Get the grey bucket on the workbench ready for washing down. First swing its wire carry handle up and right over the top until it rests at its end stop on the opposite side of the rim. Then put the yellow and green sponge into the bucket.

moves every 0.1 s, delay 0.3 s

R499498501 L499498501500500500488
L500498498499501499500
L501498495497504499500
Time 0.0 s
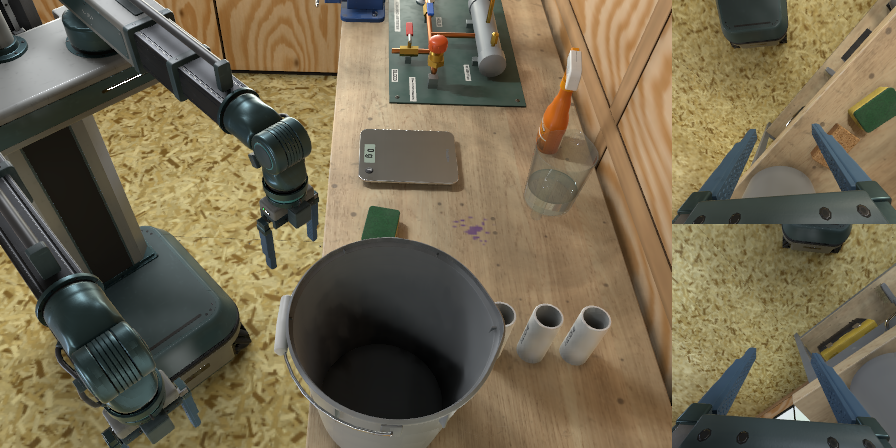C550 R438705323500600500574500568080e420642341 L477705406500600500573500568080e459642424

L502498488493508498500
L503496481489513496500
L503494474485520493500
L503490467481525490500
L500486467481528488500
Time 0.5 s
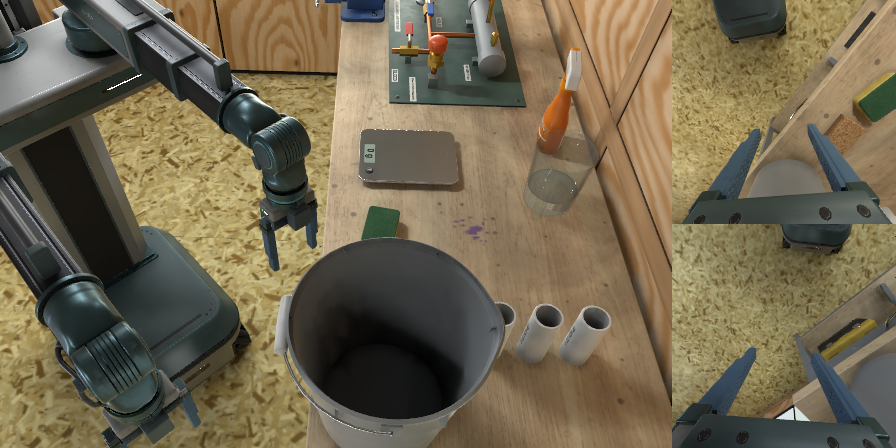C550 R438705323500600500574500568080e420642341 L478705402503600493579502561068e459642425

L495484471482530487500
L490483477485531486500
L486484483487532486500
L482485488489533487500
L480486491491533486500
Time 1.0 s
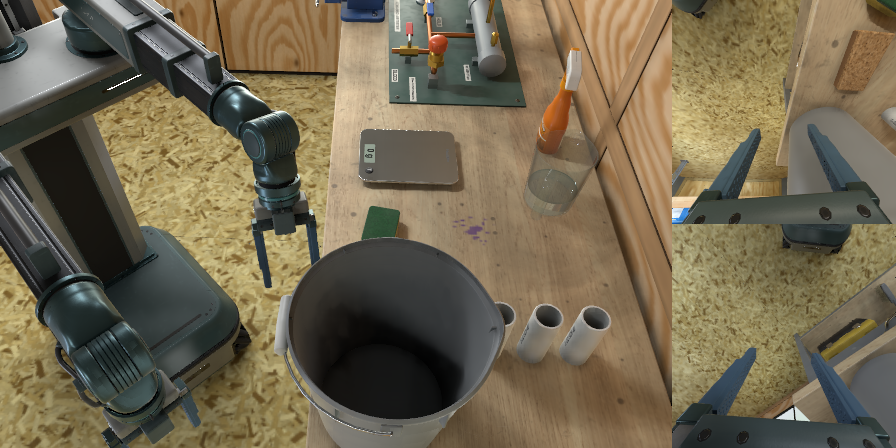C550 R438705323500600500574500568080e420642341 L478699386510591460599496515068e455642429

L480487492491532485500
L479487493491532485500
L481486493490532485500
L483485492490531484500
L488485491489530482500
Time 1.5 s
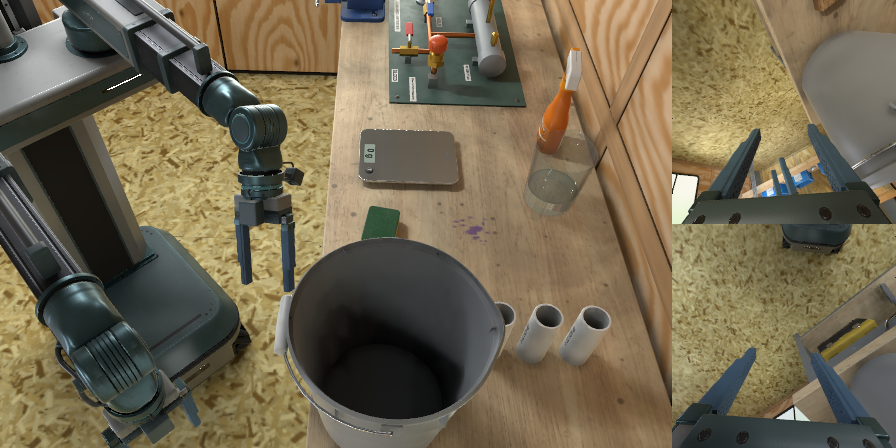C550 R438705323500600500574500568080e420642341 L469692379502581441586469460068e450642434

L491483489487529481500
L497481487486526479500
L502480485485524478500
L506480485485521478500
L508482486487518480500
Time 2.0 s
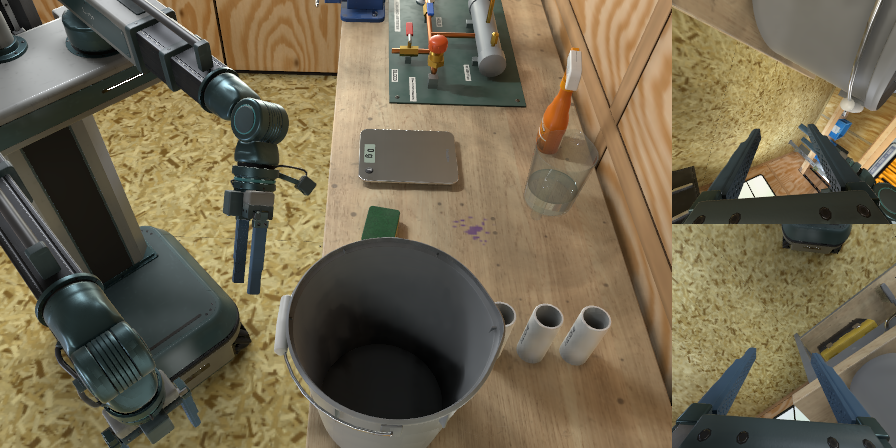C550 R438705323500600500574500568080e420642341 L462685373490569428539436433068e450642437

L507484489489513483500
L506486491491510487500
L504489494493507490500
L503493496496504493500
L501495499498502497500
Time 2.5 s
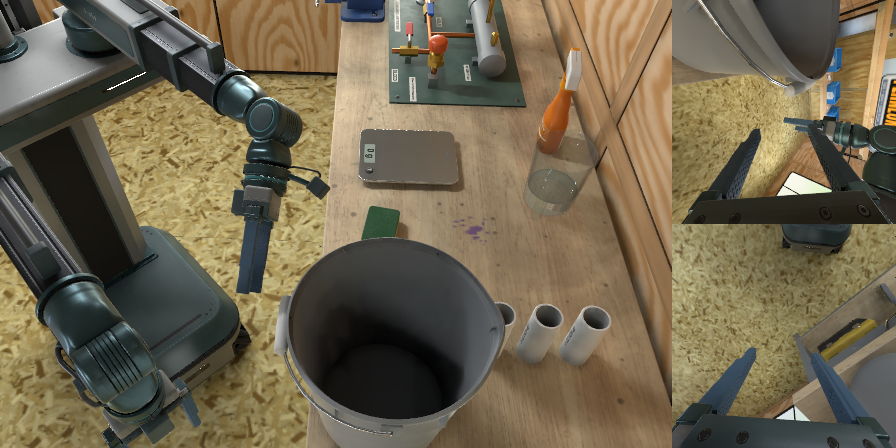C550 R438705323500600500574500568080e420642341 L466677366487556418491417445068e455642435

hold
hold
hold
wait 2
L498498501
hold
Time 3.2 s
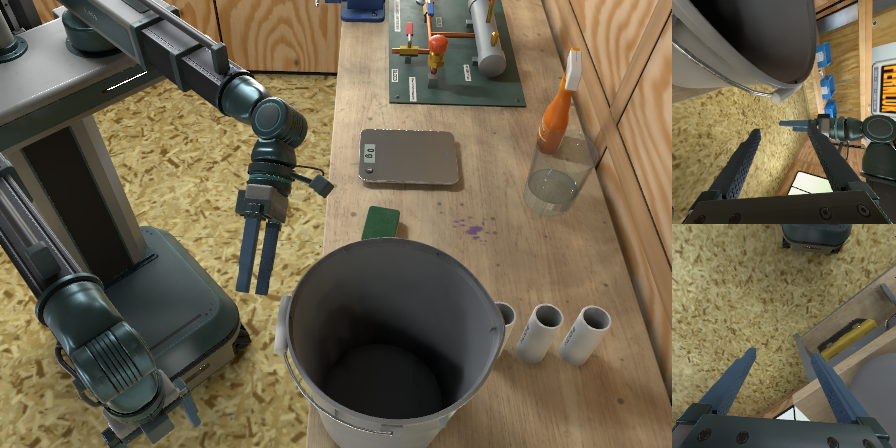C550 R438705323500600500574500568080e420642341 L467675364487552416481415450068e457642435

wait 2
L506496496499499499500
L512495490498499499500
L516495486498498500500
L517496486
L514496489499498500500
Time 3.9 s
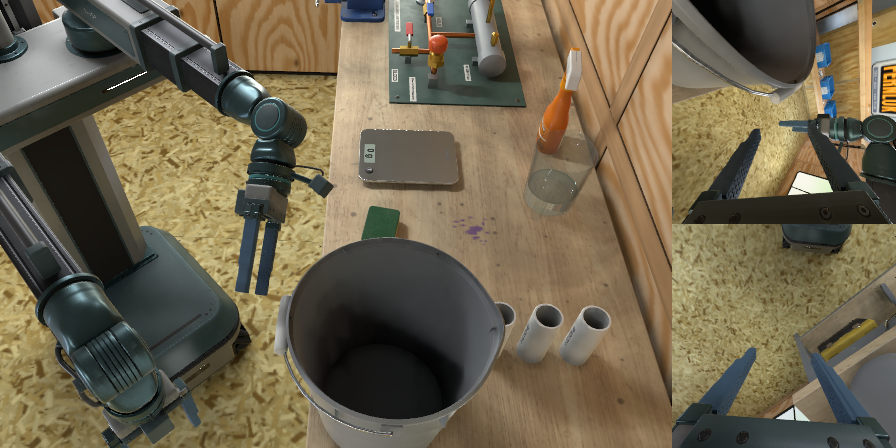C550 R438705323500600500574500568080e420642341 L468675364487552415481415451068e457642435

L511496492499497501500
L506492495498496505500
L503488498496495508500
L503483501494494511500
L503479502492493513494
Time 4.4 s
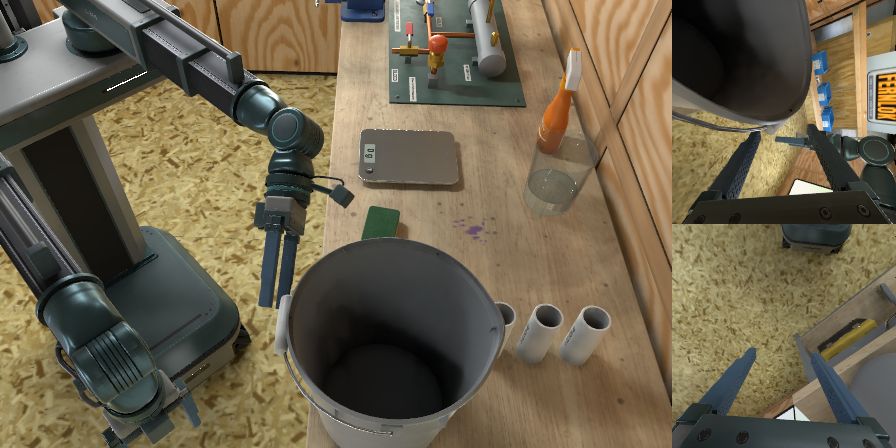C550 R438705323500600500574500568080e420642341 L476673357490550414483414452068e463642429

L504475502490492517500
L506472502489491520484
L509471502489491521500
L513470502489490522478
L516471502489490524500
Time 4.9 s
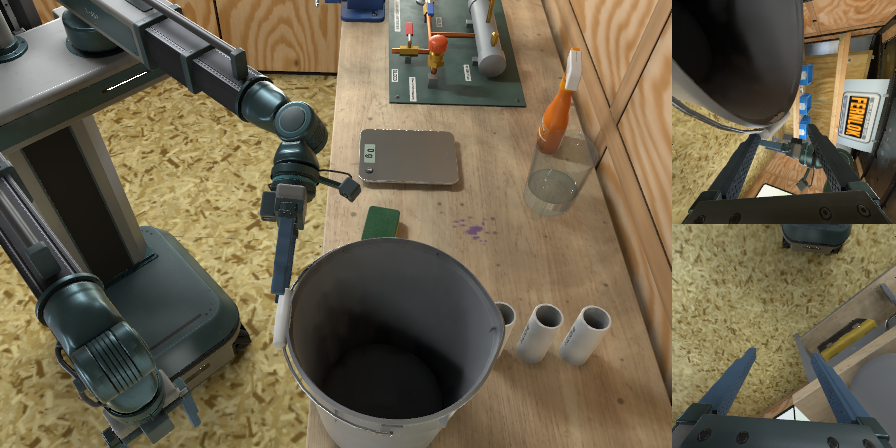C550 R438705323500600500574500568080e420642341 L478665357491536407508407463068e465642432

L518472501489491525491
L520474499490491526500
L522476498490491526500
L524477499490492527500
L526479499490492528500
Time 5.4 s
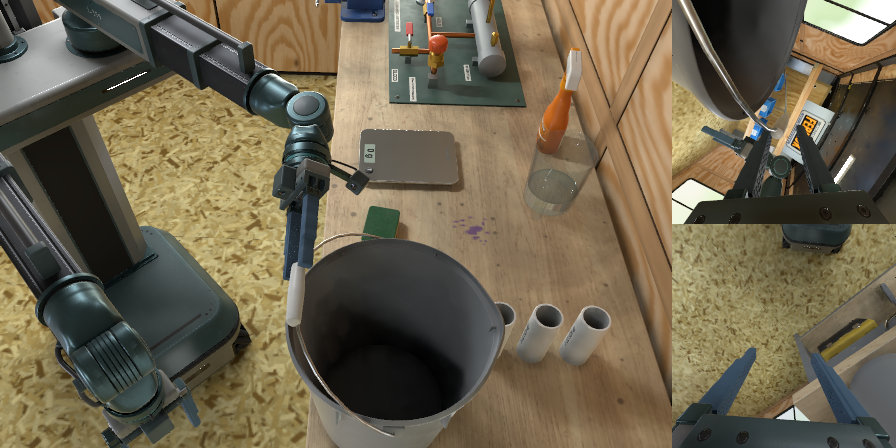C550 R438705323500600500574500568080e420642341 L486651358498514401552415487034e467642436

L528481499490492529500
L529483500490493530497
L530486500491494531500
L531489500491495532500
L531492499492496532500
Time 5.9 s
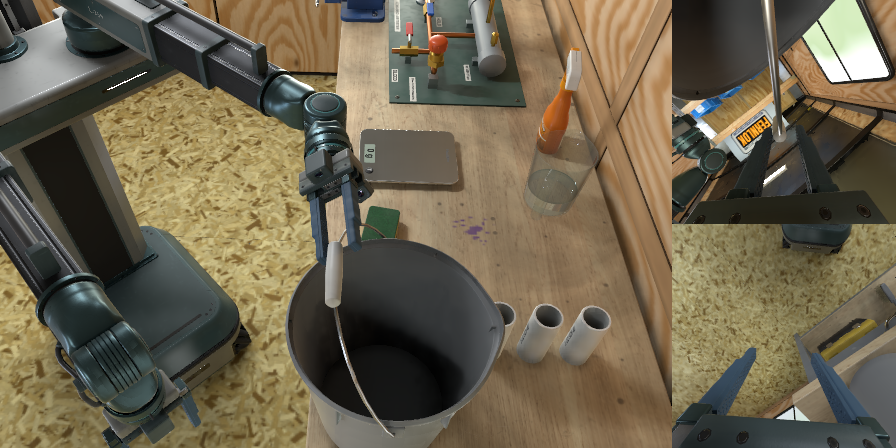C550 R438705323500600500574500568080e420642341 L500640357511497401587452511033e473642435

L530495498492497531500
L530498498494497529500
L530501498495498528506
L530505499496499528500
L529508499497500527512
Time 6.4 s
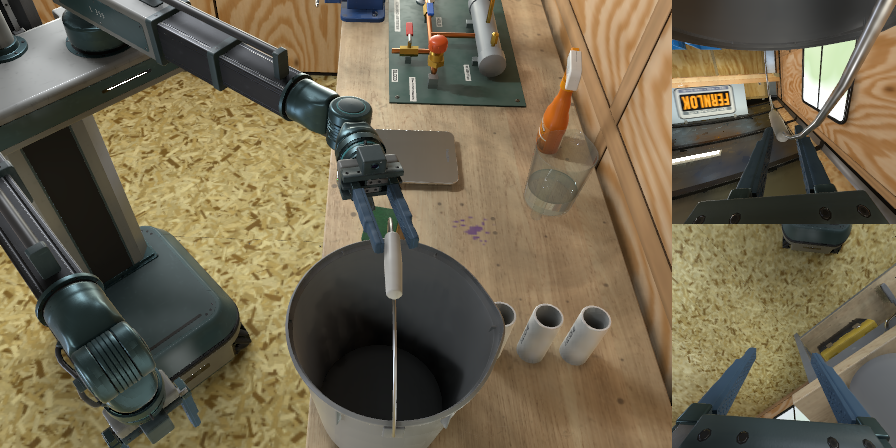C550 R438705323500600500574500568080e420642341 L517636356524491403597511523031e481642432

L527510499499500524500
L524511499500500521505
L519511499501501518500
L516511500502502515500
L512510501503503512500
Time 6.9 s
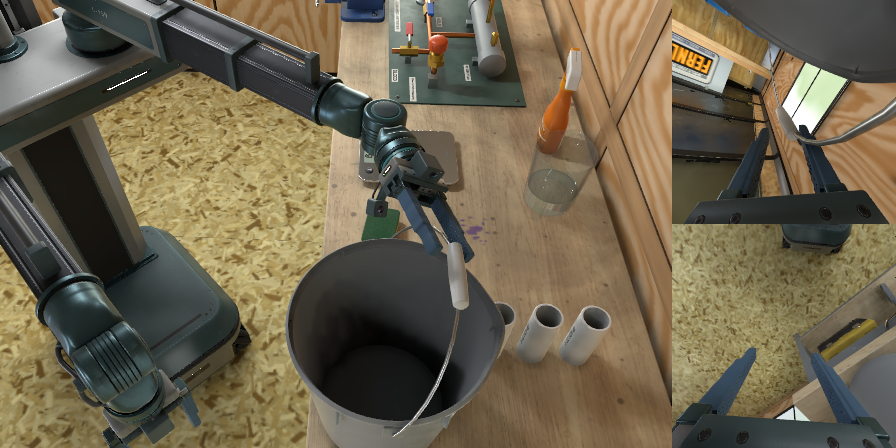C550 R438705323500600500574500568080e420642341 L533640356529497404579558522043e494642430

L508508501502504510500
L505504501501505508500
L503502501501505507500
hold
L499498500500501501500
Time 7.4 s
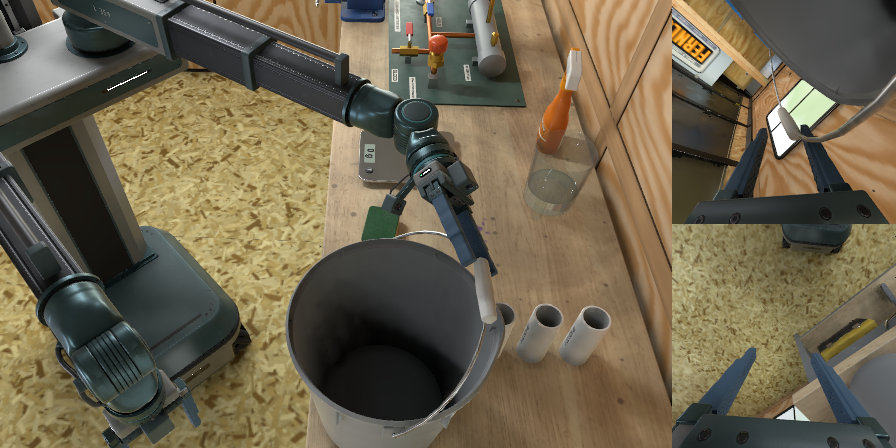C550 R438705323500600500574500568080e420642341 L542647355524507403561576521048e504642430

hold
hold
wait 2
L502501499501501503510
L507504498502501507517
L510507499503501511500
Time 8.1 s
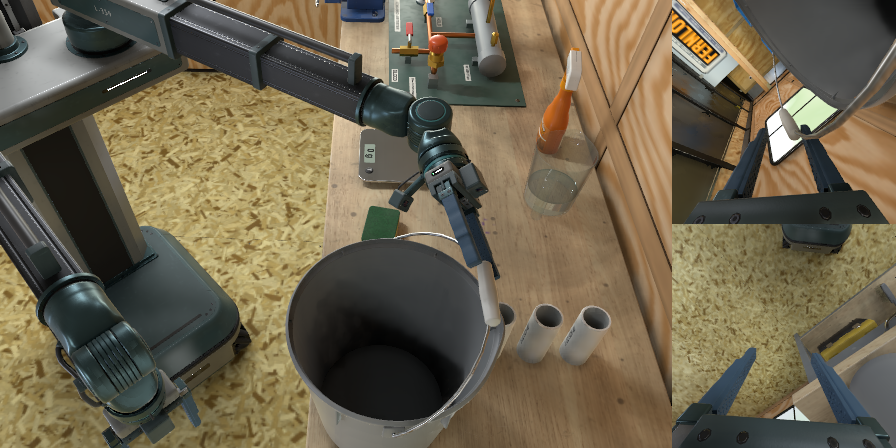C550 R438705323500600500574500568080e420642341 L543648355520509402557580518048e508642430

L511511500504501514520
L512516500506500517500
L512519500508500519500
L510522499509499519500
L509524499511499519500
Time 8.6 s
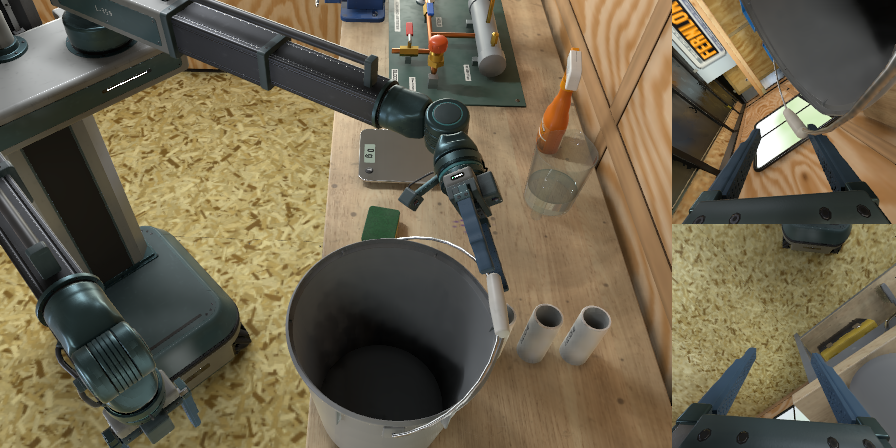C550 R438705323500600500574500568080e420642341 L547653355516517403542588522068e514642429

L506524499511499518500
L505522499511499516500
L503519499510498514500
L502516499509498512500
L501512500507499510500
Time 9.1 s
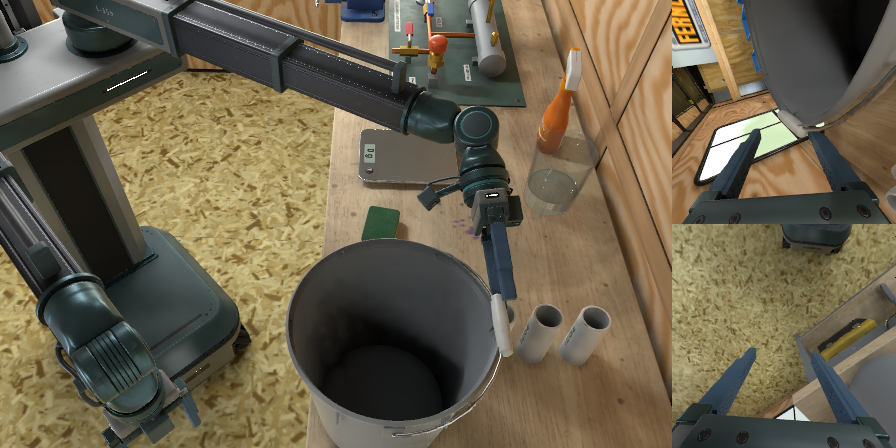C550 R438705323500600500574500568080e420642341 L553666354508537408509592538068e524642425

L501508500505499509500
L501503501503499505500
hold
hold
hold
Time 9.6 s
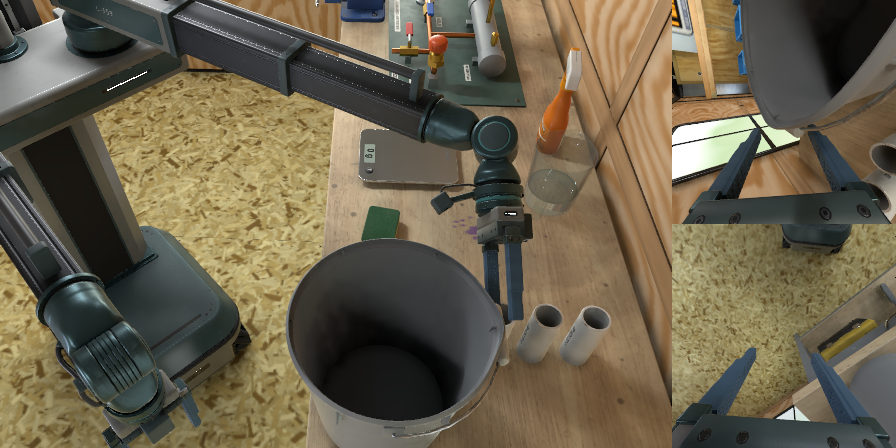C550 R438705323500600500574500568080e420642341 L554674353501550413489586549068e531642421

hold
L501498503
L504498508
L509498516501500501500
L511499523501499503500
L506500534502497507500
L498502545503495512512
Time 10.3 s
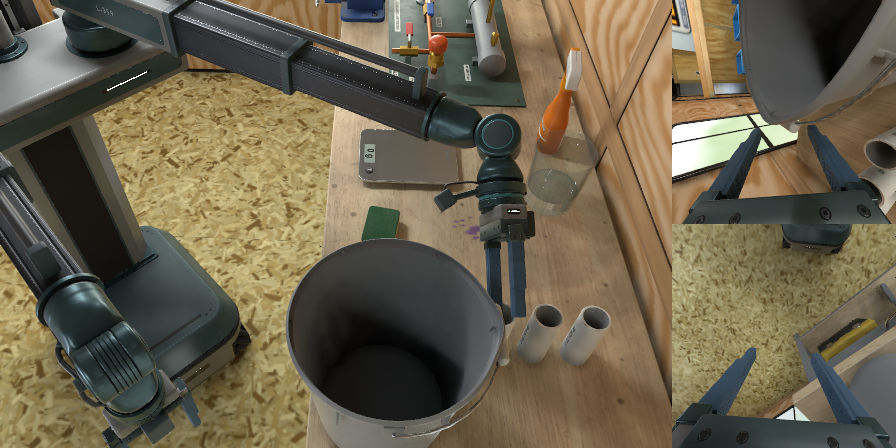C550 R438705323500600500574500568080e420642341 L556674356501550414489586550068e532642422

L489503553504492517500
L484504556504491519500
L481504557505490520500
L480504556505490521500
L478504555505489521500
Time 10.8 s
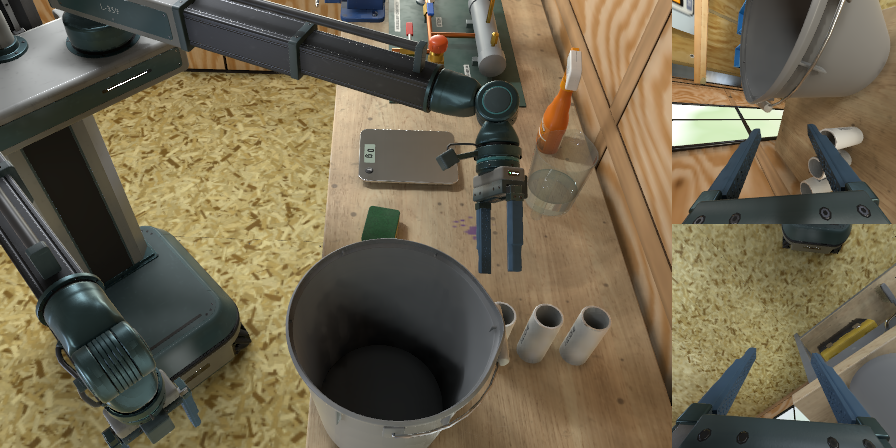C550 R438705323500600500574500568080e420642341 L555676378498554416466579551068e533642439

L476504555506489521500
L473504554506489521500
L472504553506489521500
L471503553506488521500
L470503551506488521500
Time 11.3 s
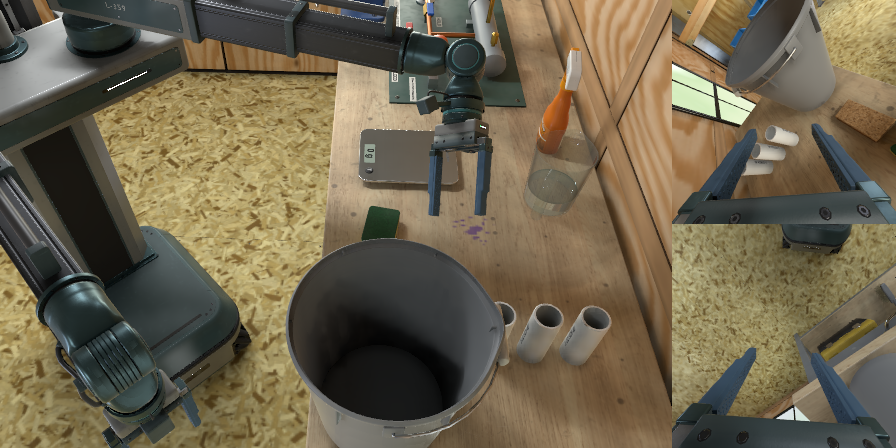C550 R438705323500600500574500568080e420642341 L543679408493559420429554546080e524642464

L469502547506489520500
L470502542506490519500
L475501534505491516500
L480500526504493512500
L486500517503496508500
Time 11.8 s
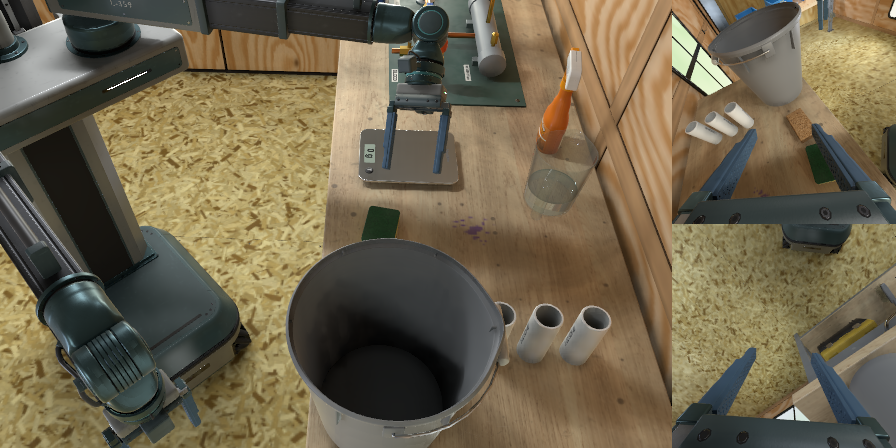C550 R438705323500600500574500568080e420642341 L527681435486563423407518531080e511642486

L491500510502498504500
L495499504501499502500
hold
hold
L499498501
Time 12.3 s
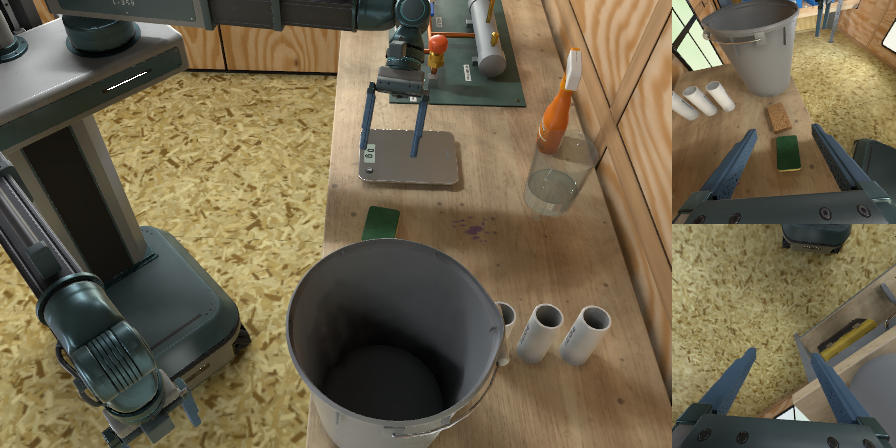C550 R438705323500600500574500568080e420642341 L519682445483564425402500522080e504642495

hold
R499500500 L499500500
R499504500e500506500 L499504500e500506499
R499511500e500513500 L499511500e500513500
R499518500e500519500 L499518500e500519500
R499523500e500522500 L499523500e500522499
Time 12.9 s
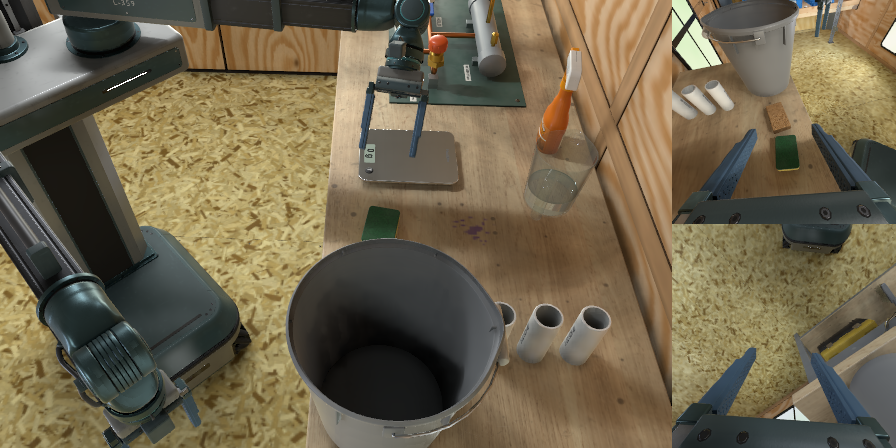C550 R438705323500600500574500568080e420642341 L519683445483564425402499522080e504642495

R499528501e500523500 L499527501e499523497
R499527501e500522500 L499526501e499522498
R499528501e501522500 L499525500e499522498
R499527500e501522500 L499523500e500522499
R499527500e501522499 L499524501e500522499
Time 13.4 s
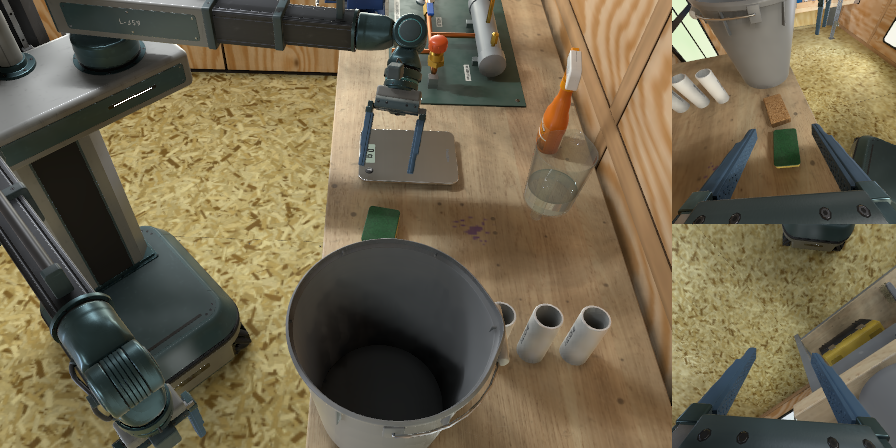C550 R438716323500600500574500568080e420652341 L519695445483565426402499522080e504652495

R499528500e500522499 L499524501e500522500
R499527500e500522500 L499523500e500522499
R499527500e500522500 L499523500e500522499
R499527501e500522500 L499523501e500522500
R499526501e500522500 L499522501e500522500
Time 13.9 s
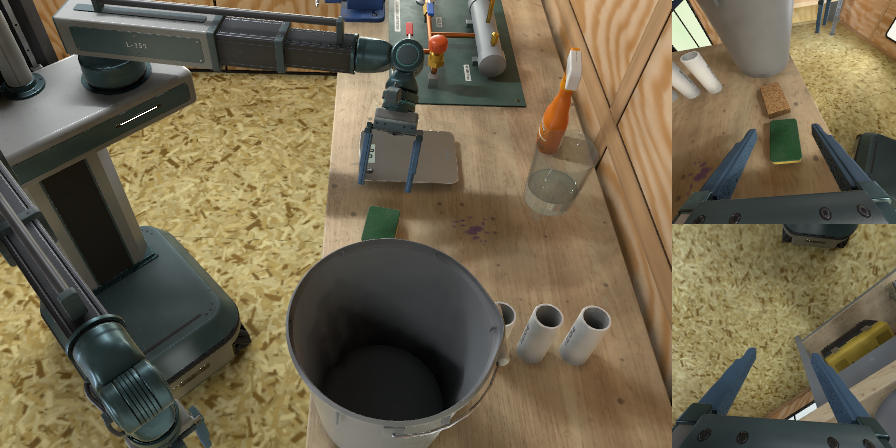C550 R438729323500600500574500568080e420664341 L519707445483566426402500522080e504664495

R500522500e501522500 L499519500e500522501
R500516500e501518500 L499513500e500518502
R499507500e500509500 L499505501e500509501
hold
hold
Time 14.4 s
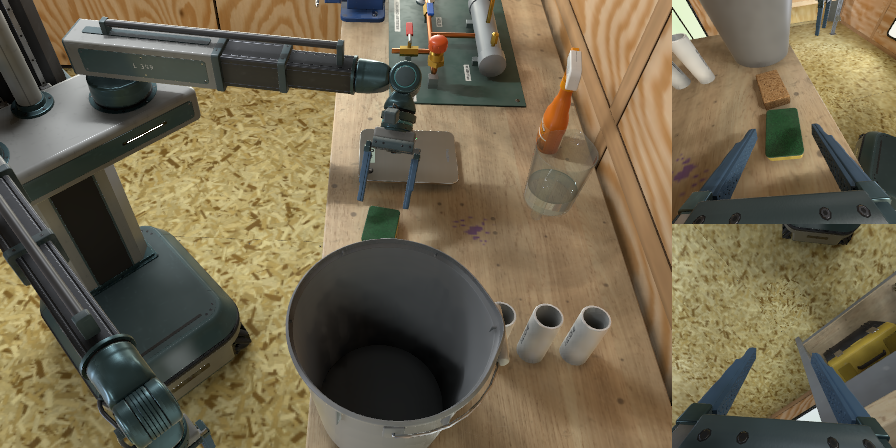C550 R438741323500600500574500568080e420677341 L519719445483564425402500522080e504677495

L499498500
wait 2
L500501500502500499500
L501506500504500498500
L501512501508500497500
L500517501512500497500
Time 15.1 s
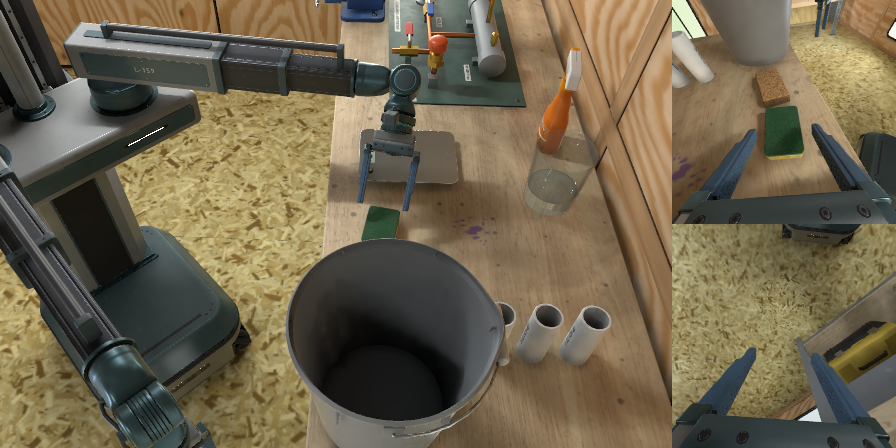C550 R438742323500600500574500568080e420679341 L519720445483564425402499522080e504679495

L500519501514500497500
L499518500514500496462
L499513501511500497500
L499507501507500498500
L500503501504500499500
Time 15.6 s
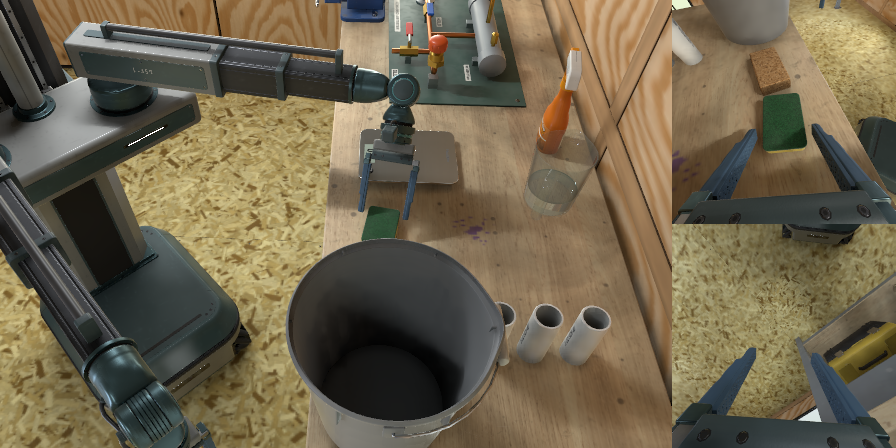C550 R438742323500600500574500568080e420679341 L519727445486576437402500522080e503679489

L499501500
hold
hold
hold
R500497501 L499498500500500500496
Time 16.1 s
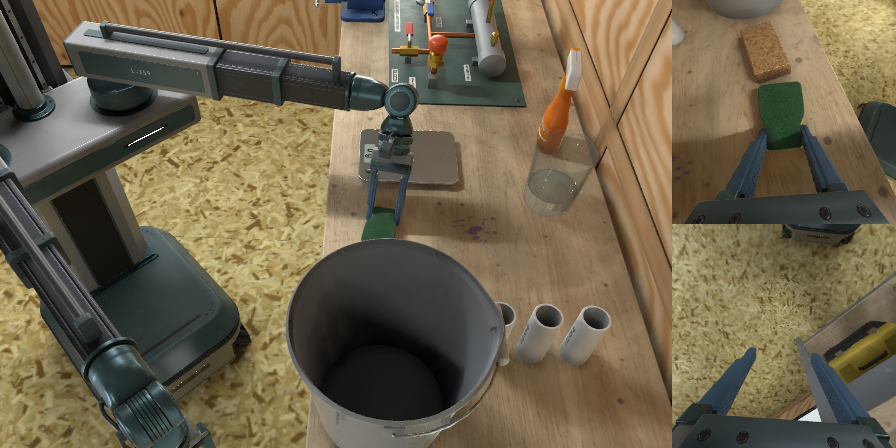C550 R438742323500600500574500568080e420679341 L520732445488584447402500522045e502679484

R500493501e500494500 L499493500e499494499
R499486501e500487500 L499486500e499487499
R499478500e500481500 L499478500e500481500
R499472500e500478500 L499472501e500478502
R499469500e500477500 L499470501e500477503
R499469501e500478500 L499471500501500500496e500478502
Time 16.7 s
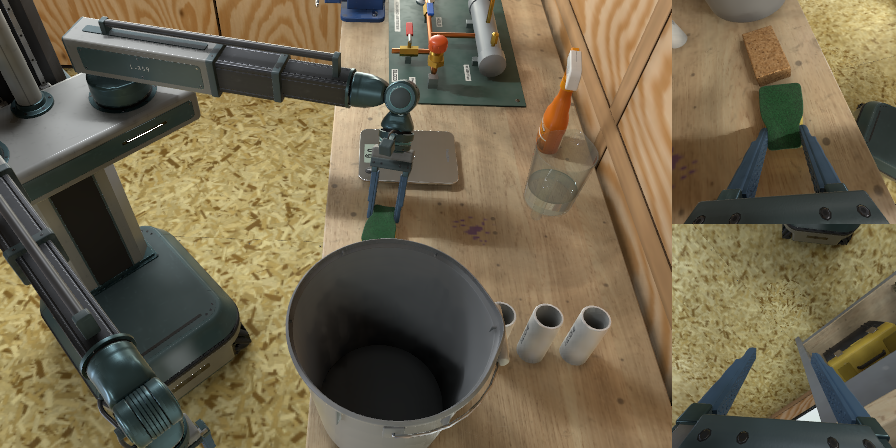C550 R438738323500600500574500568080e420677341 L520728445488584447402500522043e502677484

R499470500e500478500 L499472500502500499508e500478501
R499470500e500478500 L499472500e499478500
R499506500e500496500 L499506500500500500500e499496493
R499516501e500516500 Le501516498
Re500518500
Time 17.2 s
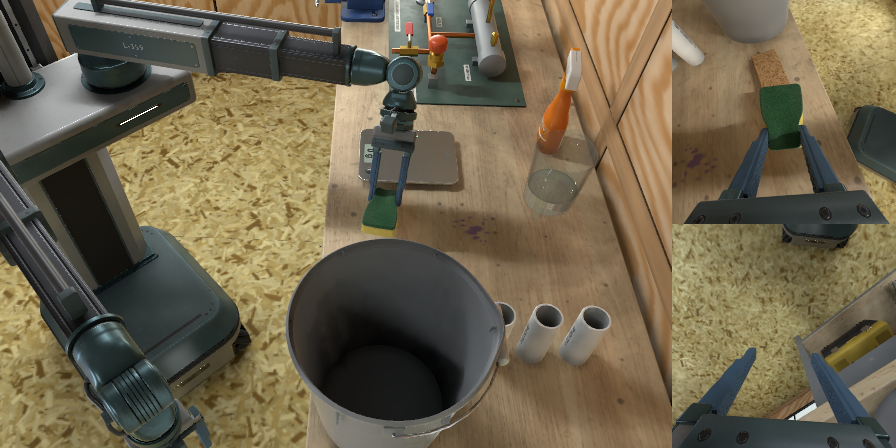C550 R438726323500600500574500568080e420664341 L520715445488583446402500522041e502664485

hold
hold
L499497501
hold
R499496500 L499496501
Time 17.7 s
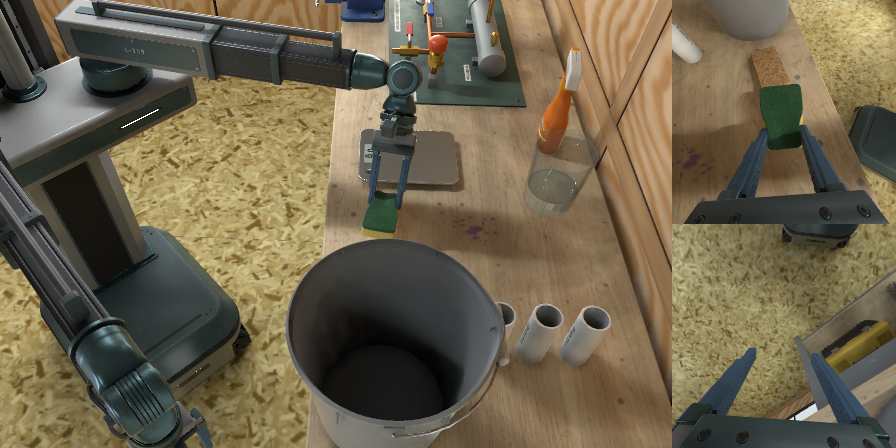C550 R438729323500600500574500568080e420666341 L520719445488583446402500522043e502666485

R499490500e500492499 L499490500e500492500
R499482500e500484499 L499482500e501484500
R499475501e501479500 L499475500e501479501
R499471501e501477500 L499470501e501477503
R499469500e501478500 L499470501e501478503
R499471500e501478499 L499472500e501478501
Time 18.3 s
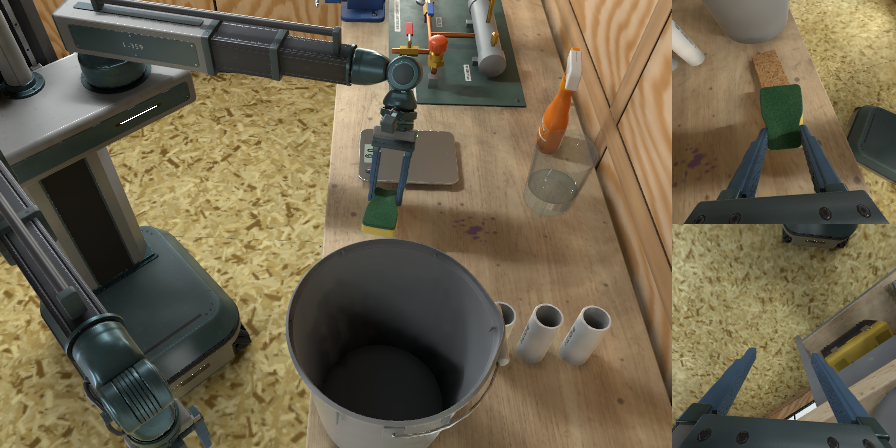C550 R438726323500600500574500568080e420663341 L520715445488583446402500522043e502663485

R499475500e500478499 L499477500e500478497
R499484501e500485500 L499486500e500485497
hold
hold
hold
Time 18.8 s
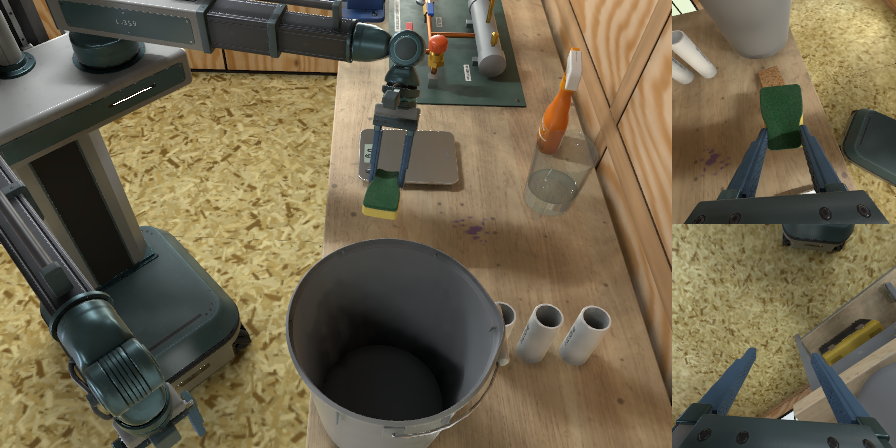C550 R438713323500600500574500568080e420650341 L520702445487583445402500522043e502650485

R499498500
hold
L499496496498501500500
L498493489495503499500
L497486476490507497500
L497479463484510495500
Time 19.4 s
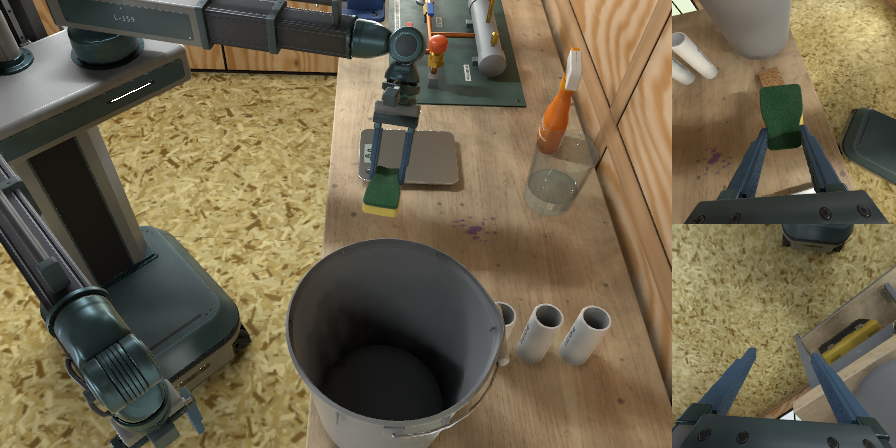C550 R438712323500600500574500568080e420649341 L520701445488583446402500522043e502649485

L496471452479513494500
L495463446475514492500
L495458445473513491500
L494454446472513491500
L495451448472512490500
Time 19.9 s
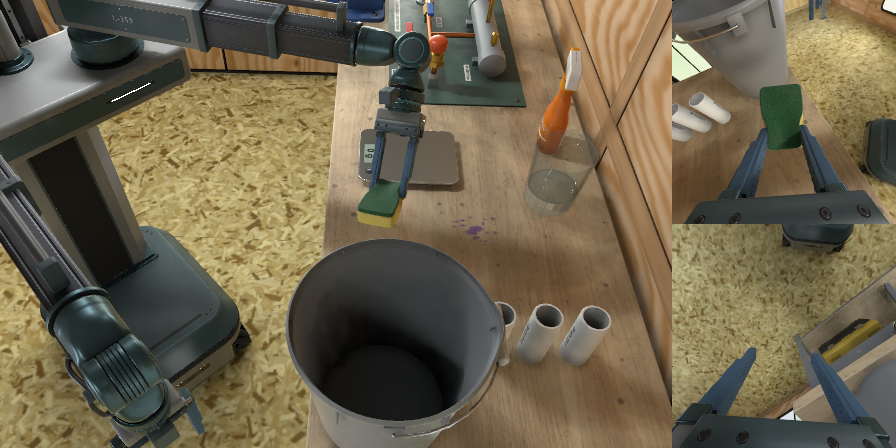C550 R438712323500600500574500568080e420649341 L519692426483568428408516537043e504649479

L495450449471510489500
L496449451471508487500
L496449452472507487500
L497451451473505486500
L498455449474503484500
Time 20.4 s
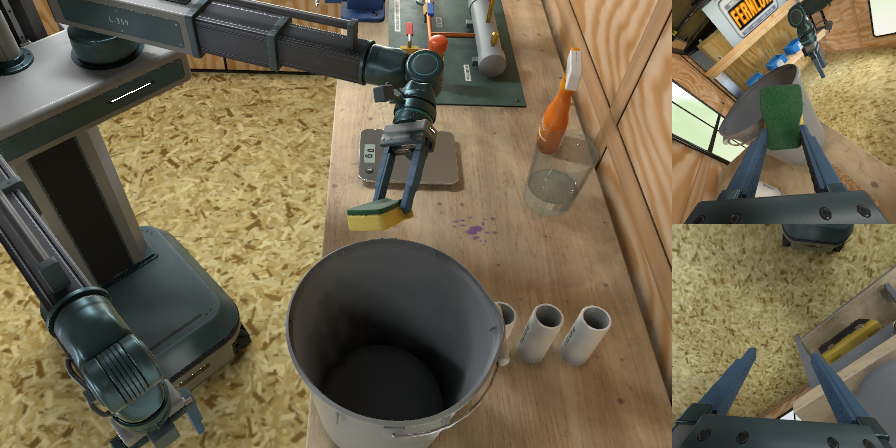C550 R438712323500600500574500568080e420649341 L517668397474530408424553538043e508649466

L498462448477502483500
L497469446480501482500
L496482444486500481500
L495496442492499479500
L495515446501499477500
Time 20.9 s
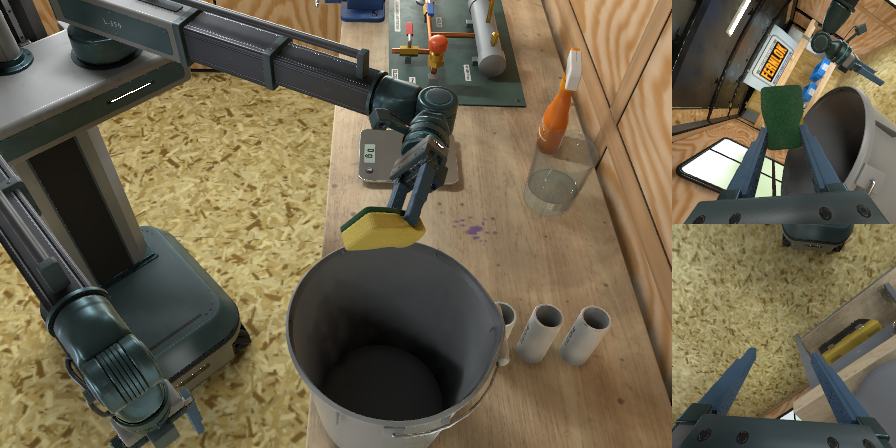C550 R438712323500600500574500568080e420649341 L517647370470496405448585513043e512649444

L495534451509500476500
L497549462517501476500
L500559473522501477500
L502564485527501480500
L503566495530500483500
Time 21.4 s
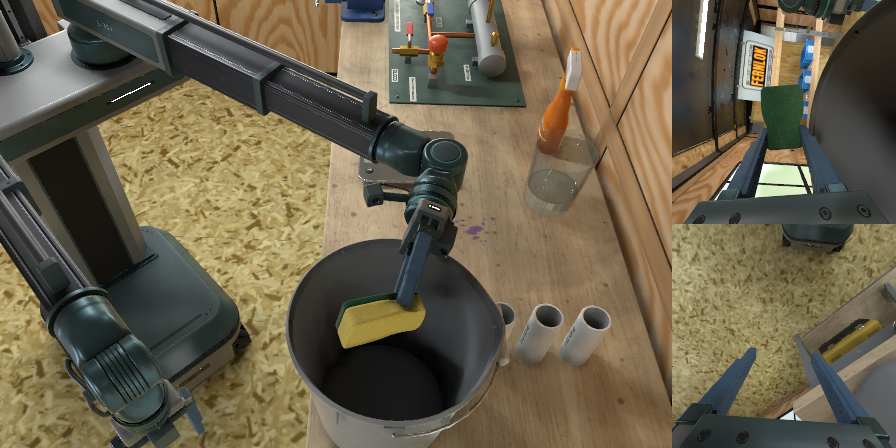C550 R438712323500600500574500568080e420649341 L515654341469508405487598512043e513649417

L503564505533498487500
L504560513535495491500
L502552519535489496500
L500543523533483499500
L498533525530478500500
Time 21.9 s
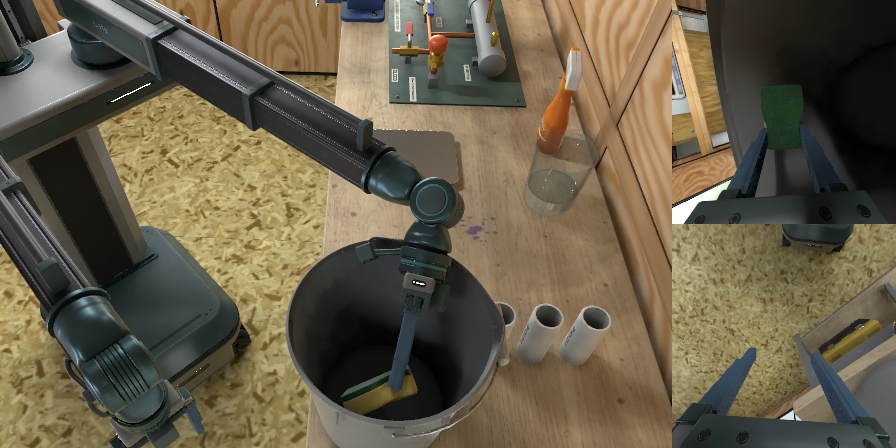C550 R438712323500600500574500568080e420649341 L517688336479562425514578561043e511649401

L498524526527474501500
L497517525524472501500
L496511524520472500500
L496506521516474499500
L496502517512477498500
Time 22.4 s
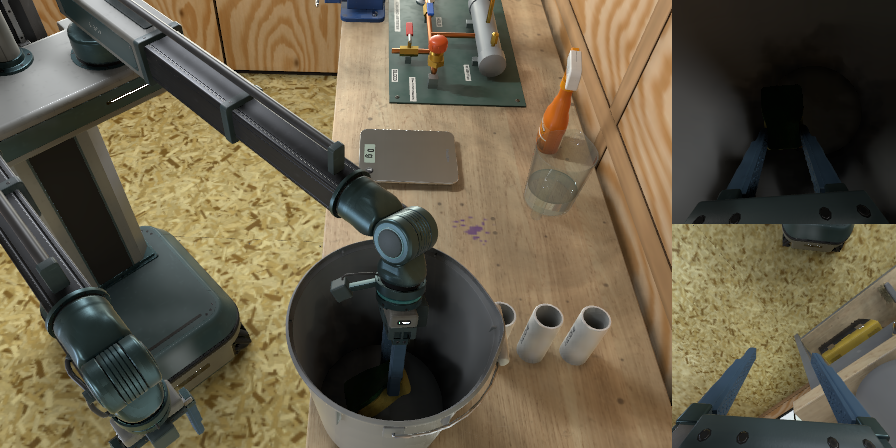C550 R438712323500600500574500568080e420649341 L517708348498594465482534592043e501649389

L497500514509481497500
L498499511507485497525
L498498508505490498500
L498498505503493499500
hold
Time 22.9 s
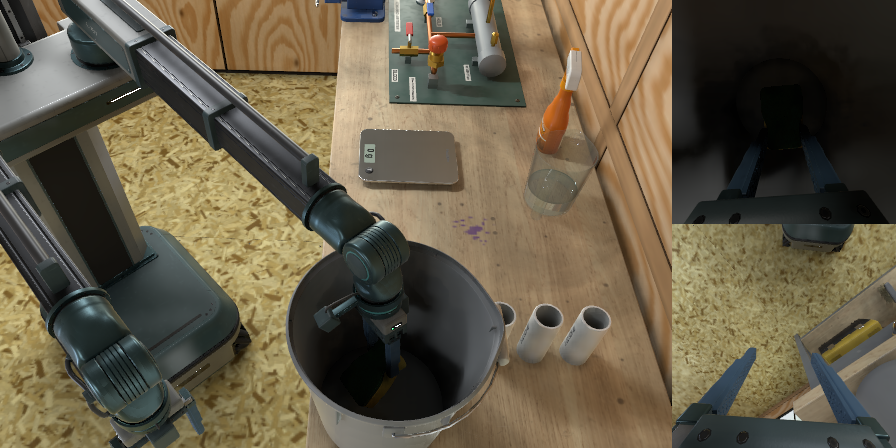C550 R438712323500600500574500568080e420649341 L515711358510599490445514582043e492649383

hold
hold
hold
hold
hold
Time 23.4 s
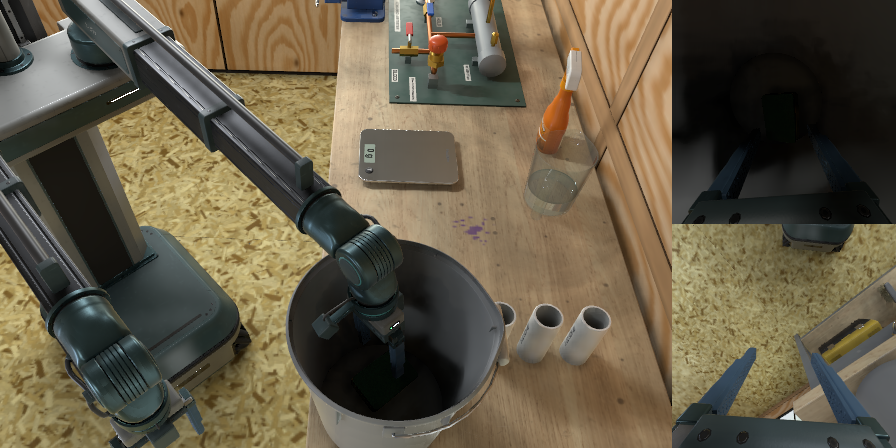C550 R438712323500600500574500568080e420649341 L515711359512599495438511578068e490649382

L499497497497499500500
L499497492494498501500
L498495484488497504500
L496492475481495506500
L494484467474492509500
L492475463469490511500
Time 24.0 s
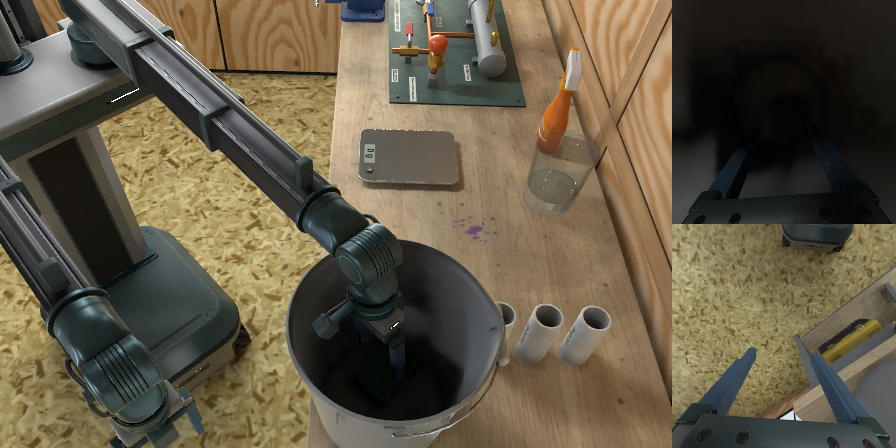C550 R438712323500600500574500568080e420649341 L515711357511599491437514576068e490649382

L492465464467489512500
L492457467467488512500
L494451473467487513500
L497446480468486514500
L499443488469486515500
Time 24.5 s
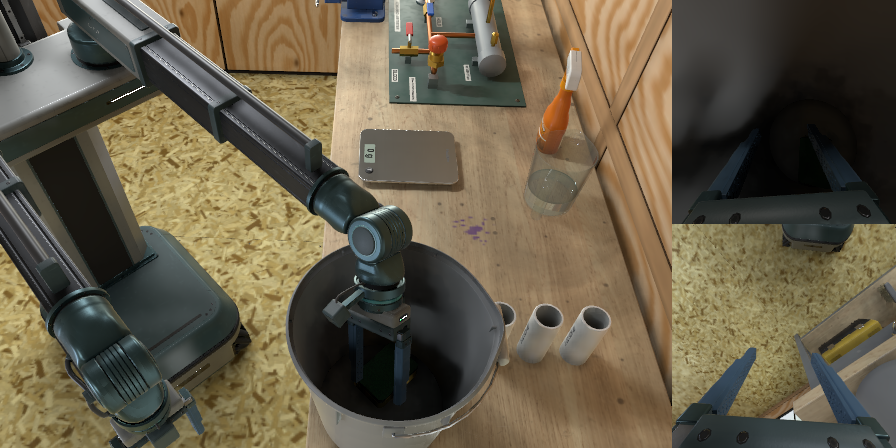C550 R438712323500600500574500568080e420649341 L512702340501585447423534553068e493649392

L499440495470486515500
L498439504470485515500
L496440513471484514500
L491447525475485511500
L484456535479487507500
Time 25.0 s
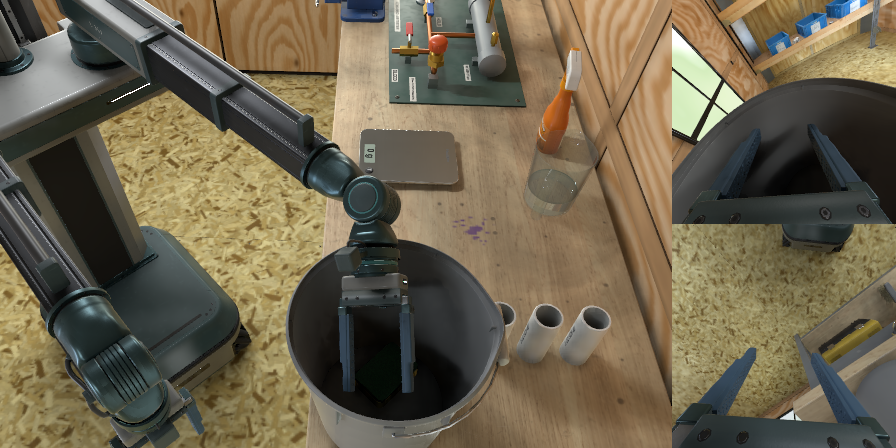C550 R438712323500600500574500568080e420649341 L511676330504543410406532511068e489649404

L476469541487489499500
L469481543494491491500
L464489543499494486500
L462494542503496483500
L461497541505496481500
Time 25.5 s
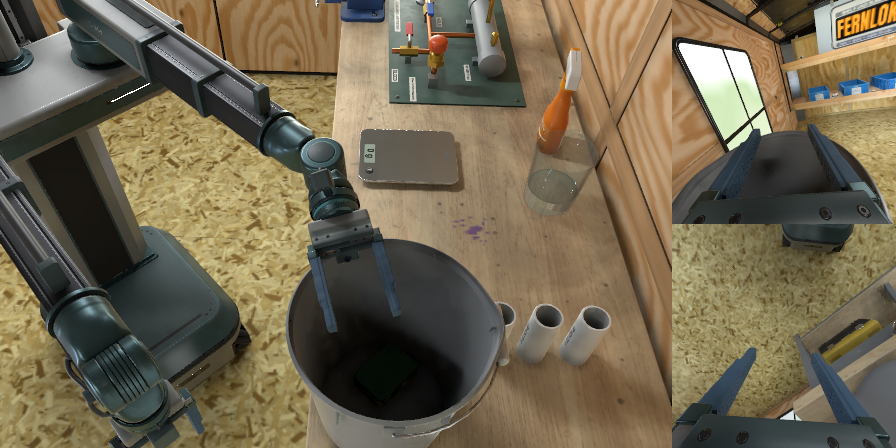C550 R438712323500600500574500568080e420649341 L504653344524506403404516477068e470649422

L462499540507496480512
L468500535506498483500
L475500528505499486500
L483499518504499491500
L489499511502499494500
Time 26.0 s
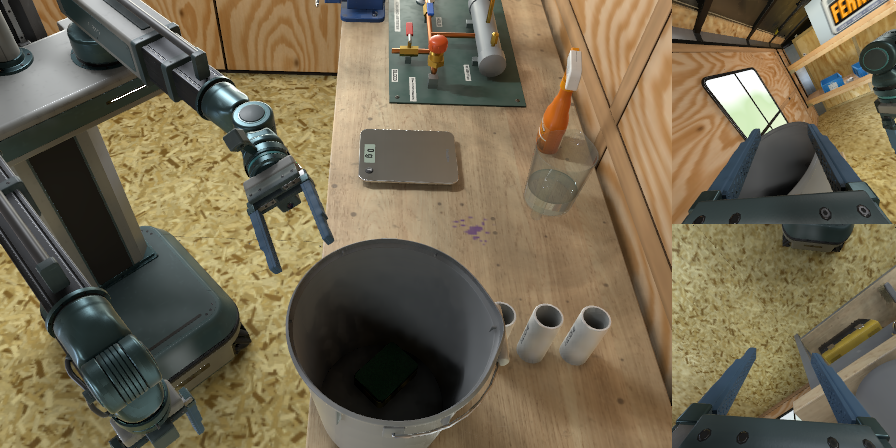C550 R438712323500600500574500568080e420649341 L484651366534503406416546471068e445649443

L495499505
L498499502
hold
hold
L499498501500500500500
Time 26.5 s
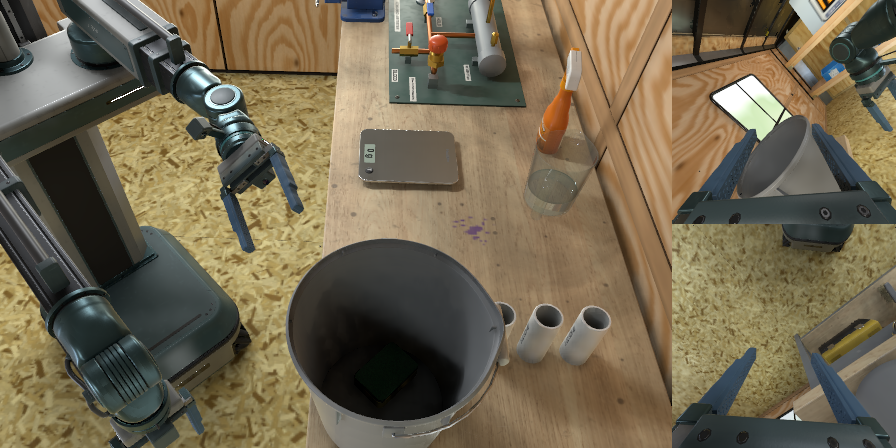C550 R438712323500600500574500568080e420649341 L476651374536503407425561473080e435649451

hold
hold
hold
hold
hold
